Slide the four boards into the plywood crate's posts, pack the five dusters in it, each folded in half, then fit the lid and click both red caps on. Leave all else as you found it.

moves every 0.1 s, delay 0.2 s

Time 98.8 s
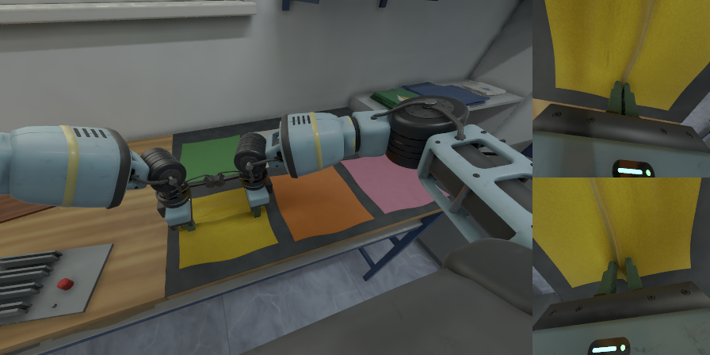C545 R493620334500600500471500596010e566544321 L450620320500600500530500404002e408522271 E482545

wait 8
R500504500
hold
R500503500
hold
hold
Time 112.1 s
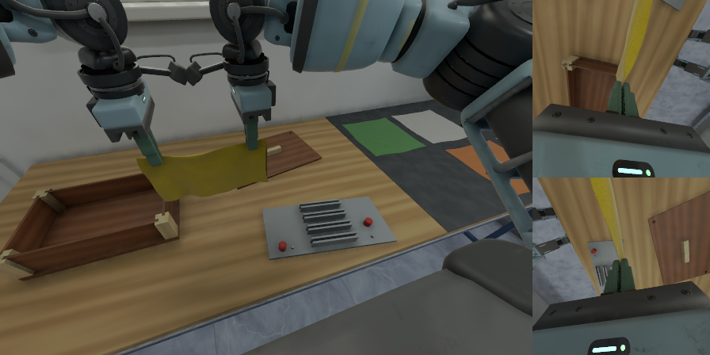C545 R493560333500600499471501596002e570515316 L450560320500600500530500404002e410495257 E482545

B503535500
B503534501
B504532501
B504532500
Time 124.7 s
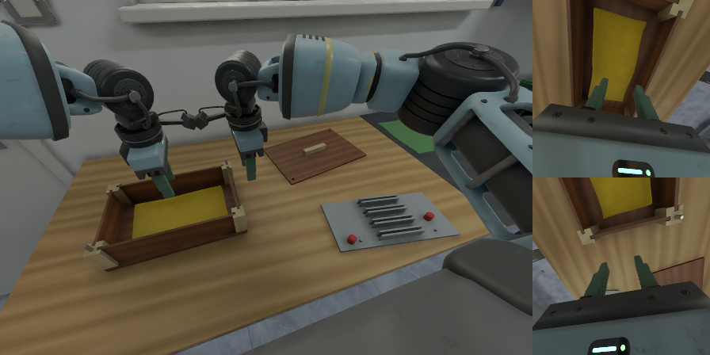C545 R490582338500600500470500595045e563526319 L447583325500600501531501405046e405505262 E482545

B503471500
B503470500
B502470500
B502469500
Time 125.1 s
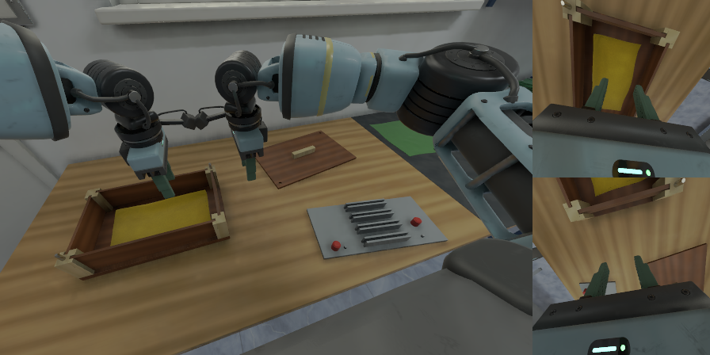C545 R490582338500600500470500595045e563526319 L447583325500600501531501405046e405505262 E482545

B502468500
B503467500
B503466500
B503465500
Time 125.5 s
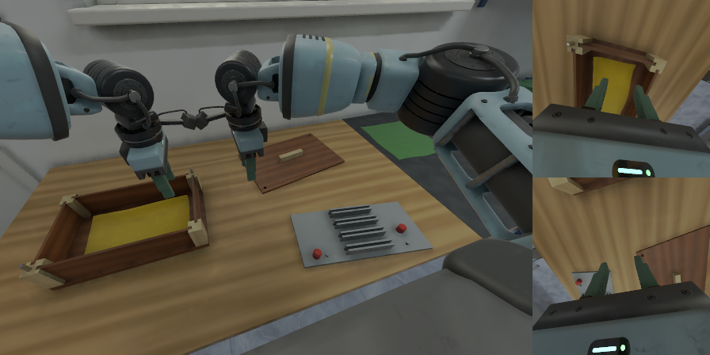C545 R490582339500600500470500595045e563526319 L447583325500600501531501405046e404505262 E482545

B502464500
B502464500
B503464500
B503463500
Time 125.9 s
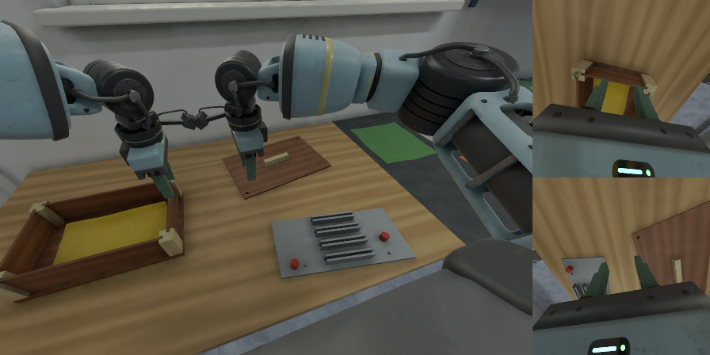C545 R490582338500600500470500595045e563526318 L447583325500600501531501405046e404505261 E482545

B503462500
B503462499
B503461499
B503460500
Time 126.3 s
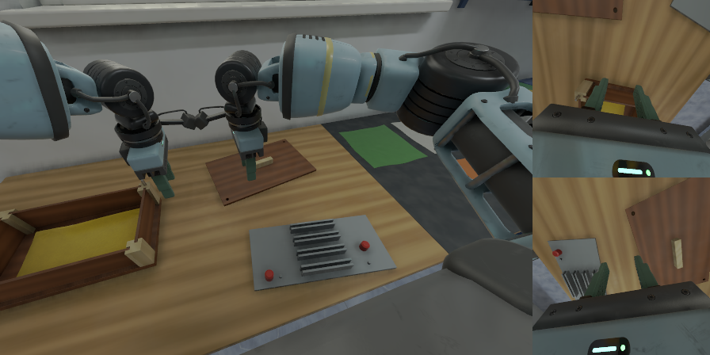C545 R490582338500600500470500595045e563526318 L447583325500600501531501405046e404505261 E482545

B503460500
B503460500
B503460500
B503459500
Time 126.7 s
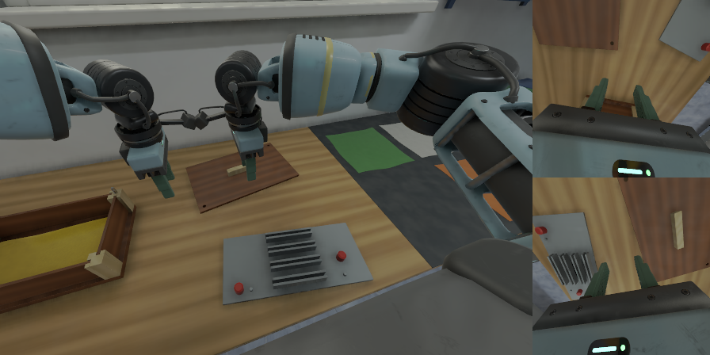C545 R490582338500600500470500595045e562526318 L447583325500600501531501405046e404505261 E482545

B503459500
B503459500
B503460500
B503460500
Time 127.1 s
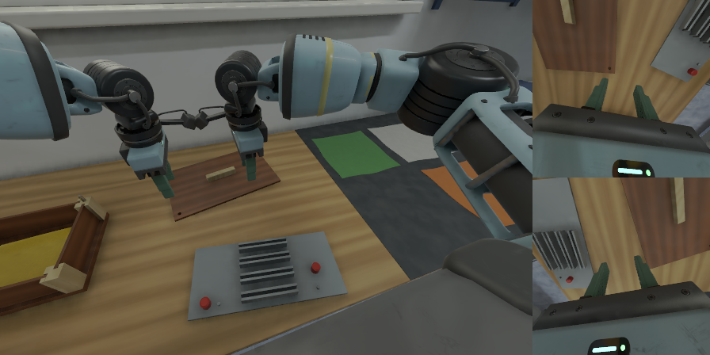C545 R490582338500600500470500595045e562526318 L447583325500600501531501405046e404505261 E482545

B503459500
B503459499
B503459499
B503460500
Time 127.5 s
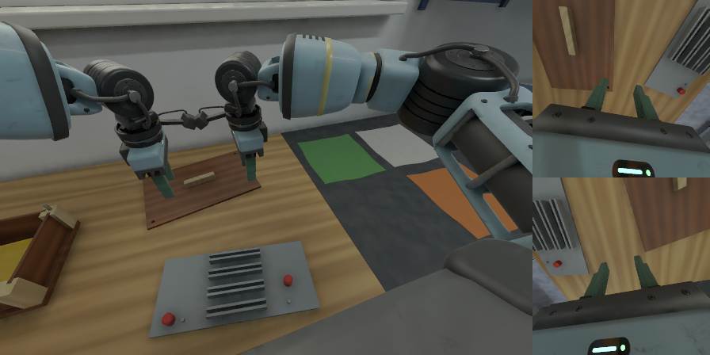C545 R490582338500600500470500595045e562526318 L447583325500600501531501405046e404505261 E482545

B504460500
B504460500
B503460500
B502461500
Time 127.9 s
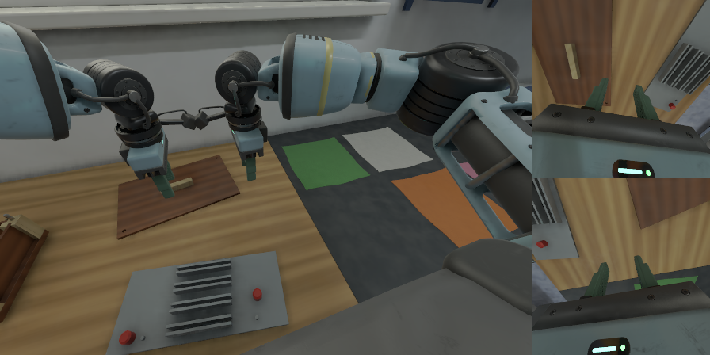C545 R490582339500600500470500595045e563526318 L447583325500600501531501405046e404505261 E482545

B503461500
B503461500
B503462500
B503462500
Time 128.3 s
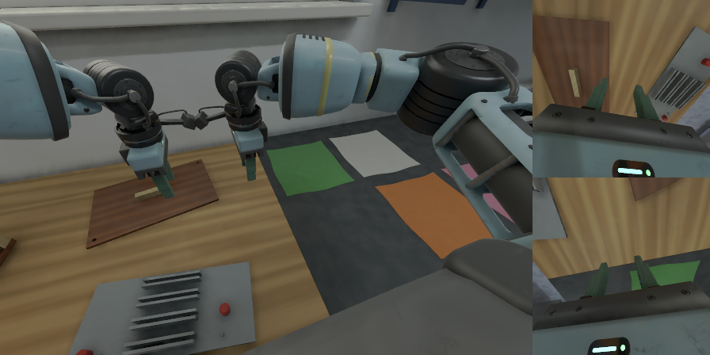C545 R490582339500600500470500595045e563526319 L447583325500600501531501405046e404505262 E482545

B503463500
B503464500
B503465499
B502465499
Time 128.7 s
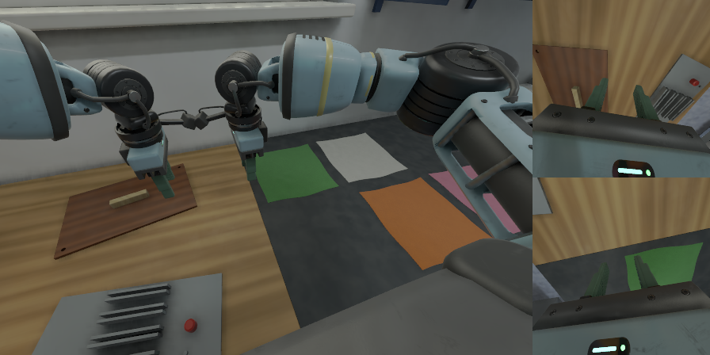C545 R489582338500600500470500595045e563526318 L447583325500600501531501405046e404505261 E482545

B502466500
B503467500
B503468500
B502469500
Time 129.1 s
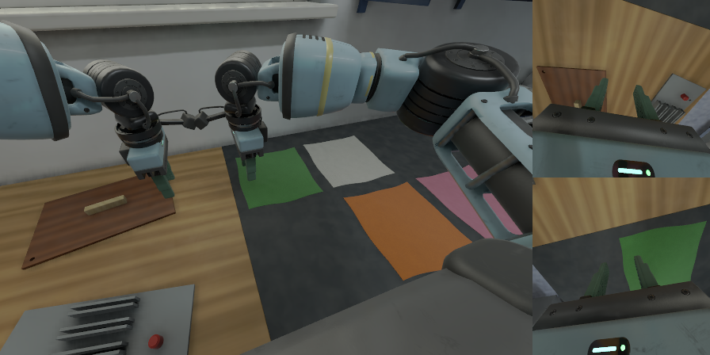C545 R489582338500600500470500595045e563526319 L447583325500600501531501405046e404505262 E482545

B502470500
B502471500
B502472500
B502473500
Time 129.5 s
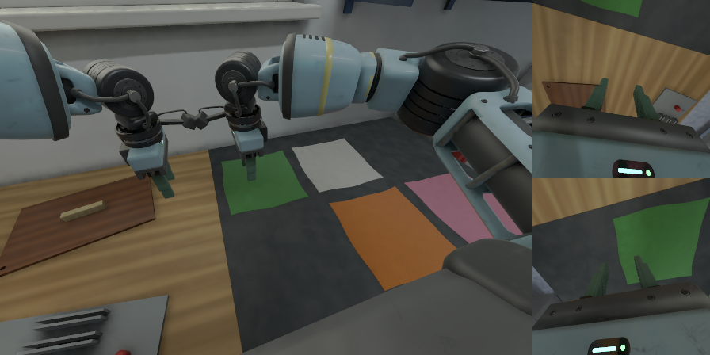C545 R490582338500600500470500595045e563526319 L447583325500600501531501405046e404505262 E482545

B502474500
B502475500
B502476500
B502477500
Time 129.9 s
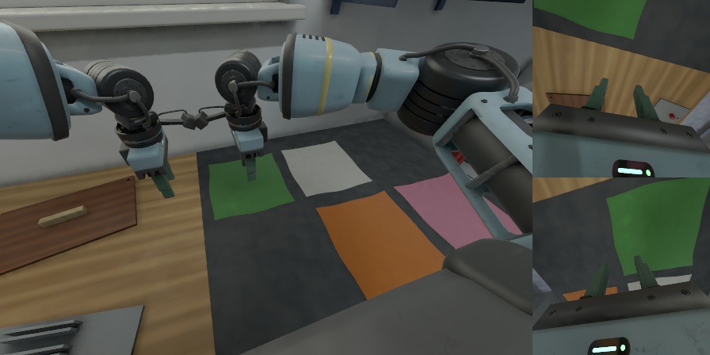C545 R490582338500600500470500595045e563526319 L447583325500600501531501405046e405505262 E482545

B502478500
B502479500
B501481500
B501482500
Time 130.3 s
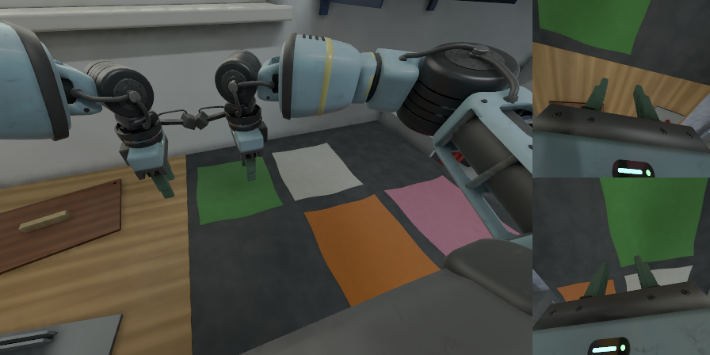C545 R490582338500600500470500595045e563526319 L447583325500600501531501405046e405505262 E482545

B501483500
B501485500
B501486500
B501487499
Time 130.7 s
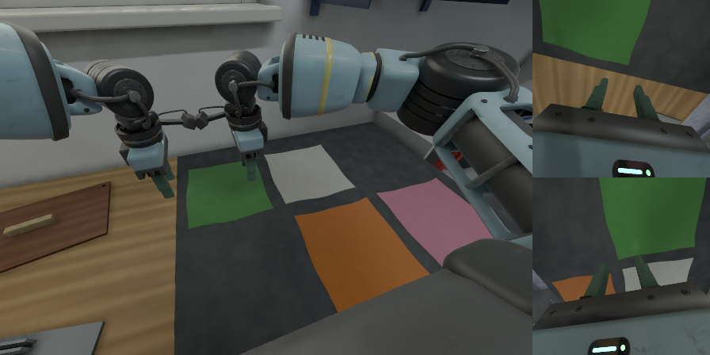C545 R490582338500600500470500595045e564526319 L447583325500600501531501405046e405505262 E482545

B501489500
B501490500
B501492500
B501493500
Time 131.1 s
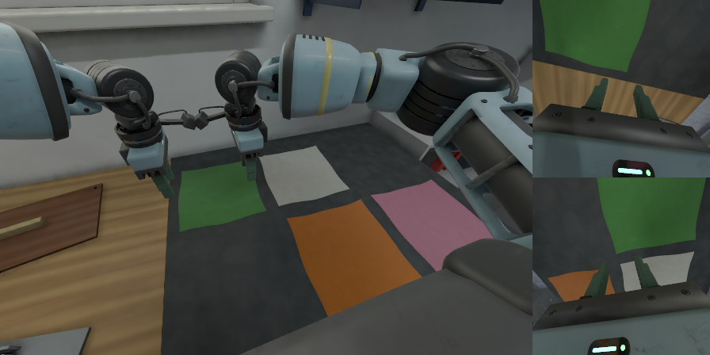C545 R489582338500600500470500595045e564526319 L447583325500600501531501405046e405505262 E482545

B500494500
B500496500
B500497500
hold
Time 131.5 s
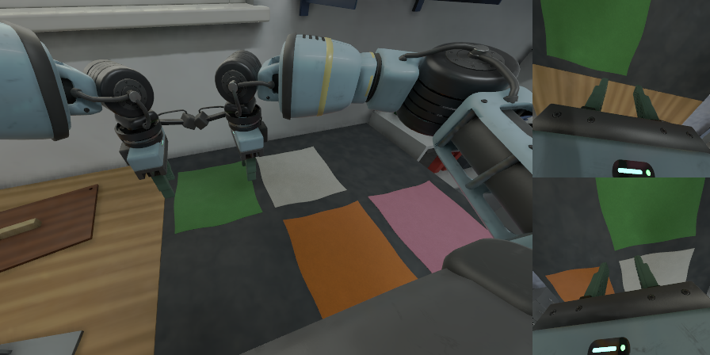C545 R490582338500600500470500595045e564526319 L447583325500600501531501405046e406505262 E482545

hold
hold
R497505505 L497505505
R495511512 L495510512
R492517518 L492517518
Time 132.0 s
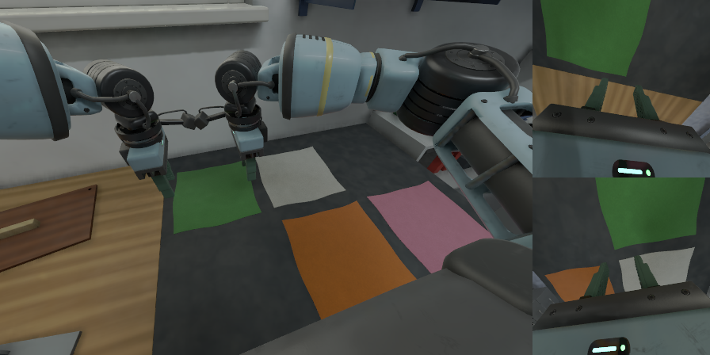C545 R490582338500600500470500595045e565526319 L447583325500600501531501405046e406505262 E482545

R490519522 L490520522500501500500
R489522524 L489522525
R489523525 L489522526
R490524525500501500500 L489523525500500500500
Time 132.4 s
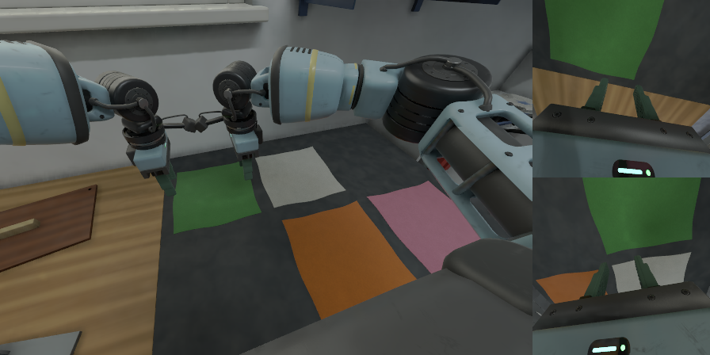C545 R486589346500600500470500595045e559530320 L444589332500600500531500405046e408512267 E482545

R490525524 L489525524
R492525518 L492526518500501500500
R495524511 L495524511
R498520505 L498519505
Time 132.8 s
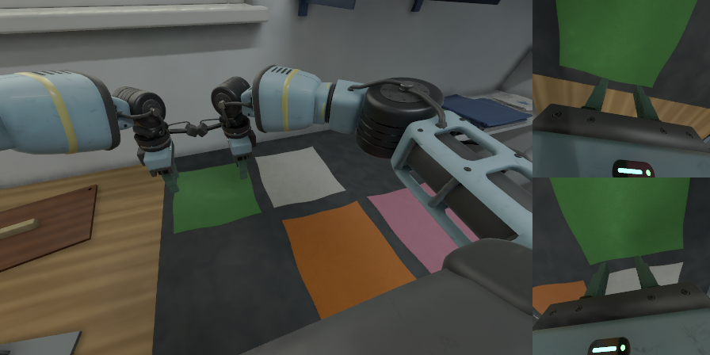C545 R482600356500600499470501596045e549538319 L439599343500600500530500405046e413523273 E482545

R499514501 L500514501
R500507500
L500503499
L500500500
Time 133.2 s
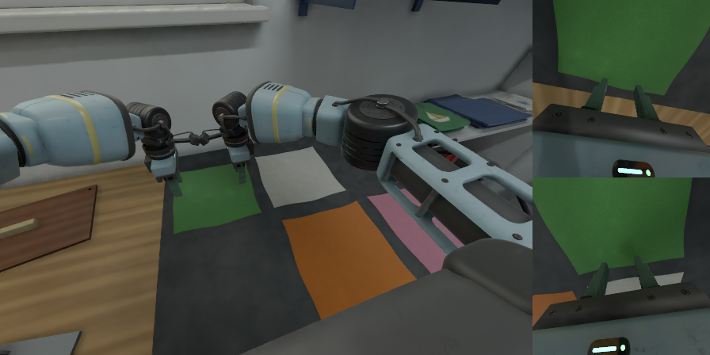C545 R480608359500600499470501596045e545543319 L437608346500600500529500404046e415530276 E482545

hold
R500501500 L500501500
R500507501 L499507502
R499514503501500500500 L499514504
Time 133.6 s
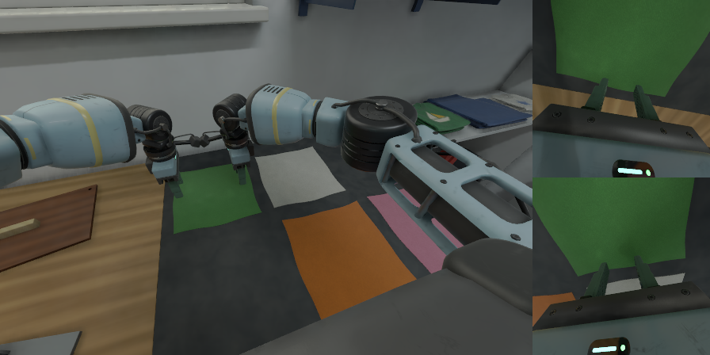C545 R480609359500600500470500596045e545543319 L438609346500600500529500404046e415531276 E482545

R499517503 L499517504
R499516503 L498517504
R499514502500500501500 L499514503
R499511501 L500511501
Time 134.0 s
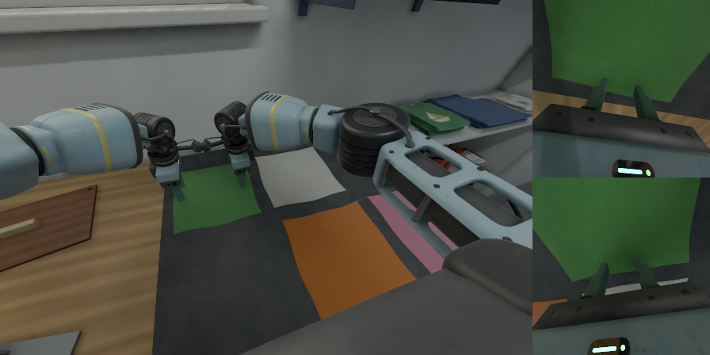C545 R480615360500600500471500596045e544546318 L437615347500600500529500404046e416534277 E482545

R500506500 L500506500
hold
R500500500
hold
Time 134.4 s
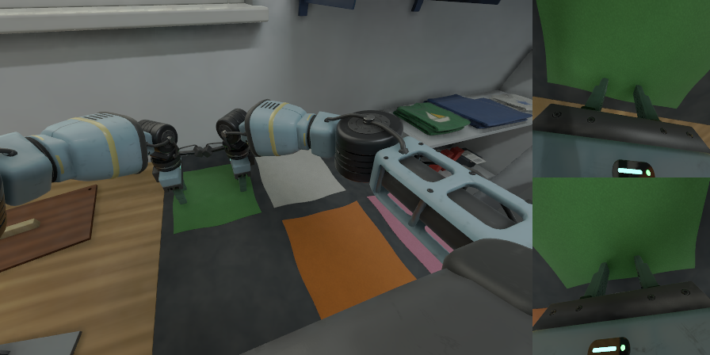C545 R480619361499600500470499596045e543549318 L437619348500600500529500404046e417538277 E482545

hold
R500501500 L500501500
R500503500 L500503500
R500504500 L500504500
R500504500 L500504500
R500505500500500500497 L500504500
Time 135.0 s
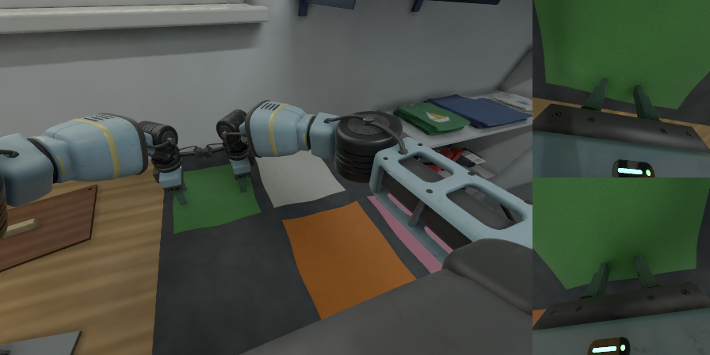C545 R480619361499600500471499596045e543549318 L437620348500600500529500404046e417538277 E482545

R500504500500500500490 L500505500500499500497
hold
R500505501500500500509 L500505500499500500500
hold
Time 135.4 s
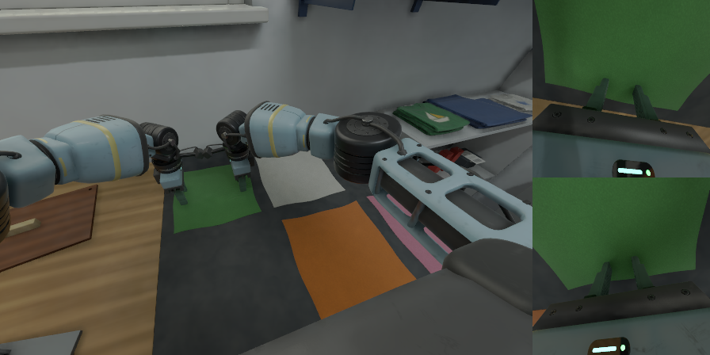C545 R480620361500600501470499596036e543550318 L437620348500600501530501405044e417539278 E482545

R500504500 L500504500
hold
R500504500
L500504500500500500503
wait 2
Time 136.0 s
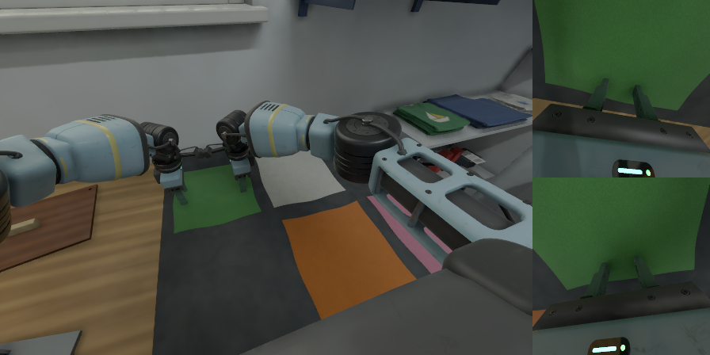C545 R480619361500600501470499596045e543550318 L437620348500600500530500405043e418539278 E482545

L500504500499500500497
hold
hold
L500504499
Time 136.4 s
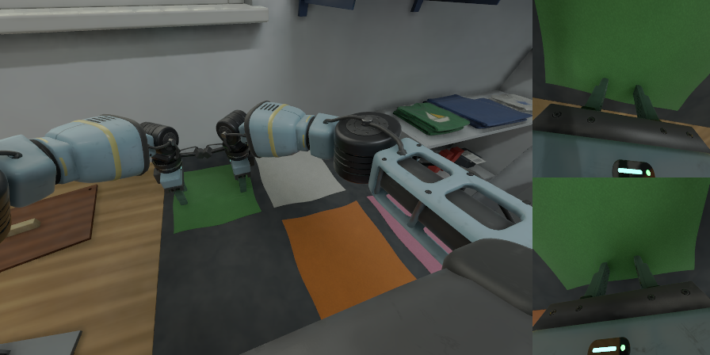C545 R480619361500600501470499596045e543550318 L437620348500600500530500405045e418539278 E482545

hold
hold
R500504500500500500490 L500504499499500500490
R500504500500500500490 L500504499499500500490
R500504500500500500490 L500504499500500500490
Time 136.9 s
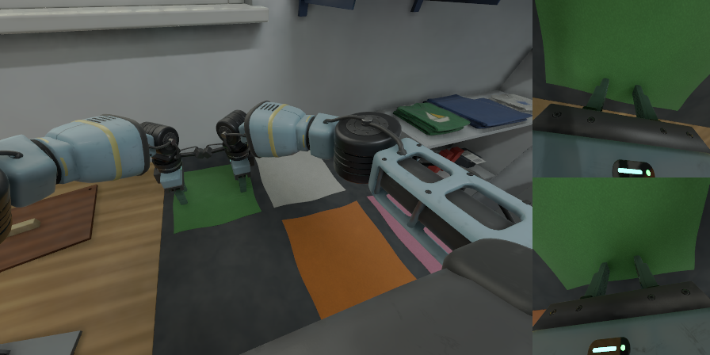C545 R480619361500600501470499596044e543550318 L437620348500600500530501405043e418539278 E482545

R500505501500500500490 L500505500500500499490
R500504501500500500490 L500505500499500499490
R500504501500500500490 L499504500499500500490
R500505501500500500491 L500505500499500500490
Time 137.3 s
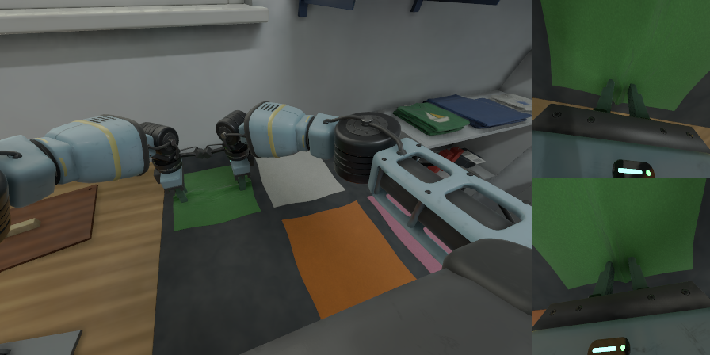C545 R480620361500600501470499596020e543550318 L437620348500600501530501405024e417539278 E482545

R501505501500500500492 L500505499499500500492
R501504501500500500495 L499505499500500500493
L499505499
L499504499499500500500
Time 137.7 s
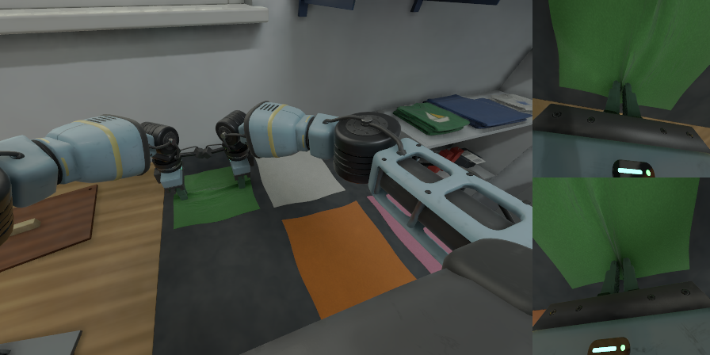C545 R480620361500600501470499595003e543550318 L437620349500600501530501405007e418539278 E482545

R501505501
L499505499
R501504501
hold
hold
R501505501
hold
hold
hold
R501504501
hold
hold
R501505501
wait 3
R501504501
hold
R501505501
hold
L499504499
hold
R501504501 L499505499499500500495
hold
hold
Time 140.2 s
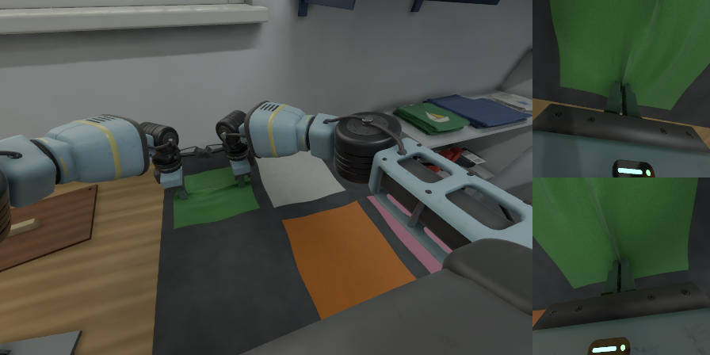C545 R480620361500600501470499595003e543550318 L437620348500600501530501405006e418539278 E482545

R501505501
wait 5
R501504501
hold
R501505501
hold
hold
hold
hold
R501504501
hold
hold
R501498501 L499498499
R501490501 L499491500
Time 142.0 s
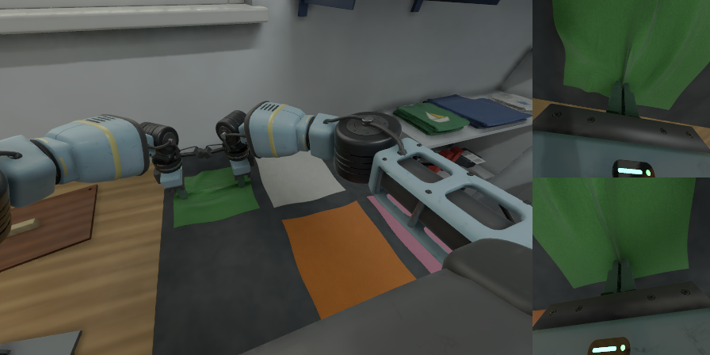C545 R480619361500600501470499595003e543550318 L437620348500600501530501405002e418539278 E482545

R501480501 L499480500
R501473500 L499473499
R501470500 L499470500
R500470501 L499470500
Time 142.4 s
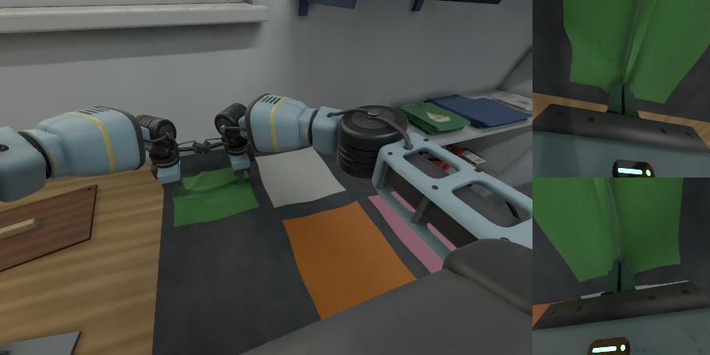C545 R480613360500600501470499596003e544547318 L437614348500600500530500405002e417536277 E482545

R500470501499500499500 L499469500
R501469500 L500469500
R501469498 L500469498
R502470496 L501470496499501501500
